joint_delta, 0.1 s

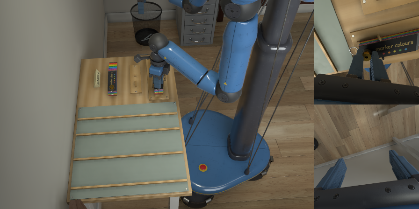R joints 33 15 98 0 -113 -33, 448 -455 94, 0 0 -100, 0 100 0, 94. L joints -30 -9 121 0 -111 -166, 329 72 61, 0 0 -100, -28 -96 0, 19. Torso joints 695. Base. Camera 260 1079 1121, 5 -64 -77, -100 -6 -1

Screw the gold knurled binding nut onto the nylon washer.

L500500500500500501515 B500500500
